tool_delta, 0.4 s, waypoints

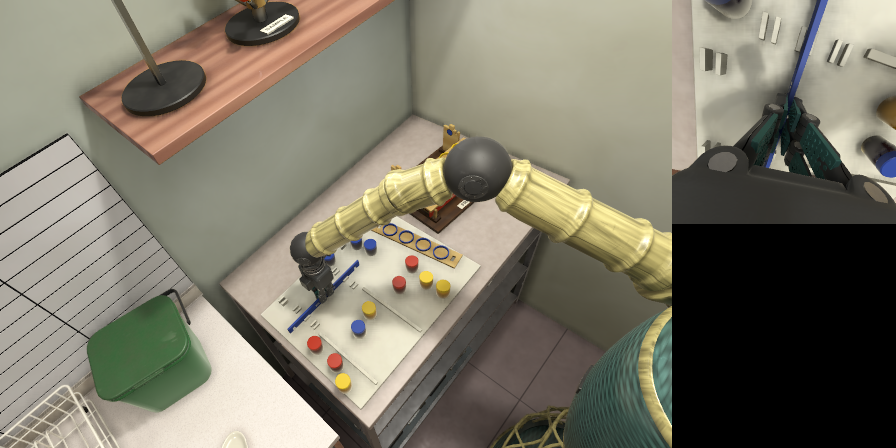R -215 1085 618, 1 100 0, 72 0 -70, 4. Base. Camera 1123, -13 77 62, 99 16 0

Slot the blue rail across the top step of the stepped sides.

R525498437501500500496 B500500500
